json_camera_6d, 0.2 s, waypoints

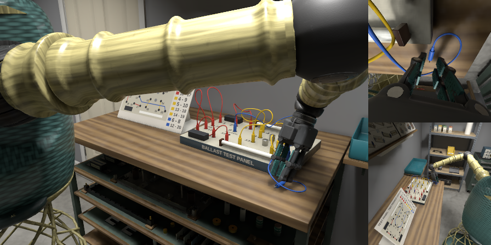R 275 141 789, -35 93 8, 52 27 -81, 26. Base. Camera 441, -2 -95 -33
{"arm": {"position": [0.275, 0.141, 0.789], "rotation": [0.779, 0.245, 0.577, 0.517, 0.269, -0.813], "gripper": 0.026}, "base": [0.000, 0.000, 0.000]}

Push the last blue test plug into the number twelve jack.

{"arm": {"position": [0.274, 0.143, 0.790], "rotation": [0.771, 0.241, 0.590, 0.532, 0.267, -0.804], "gripper": 0.026}, "base": [0.000, 0.000, 0.000]}
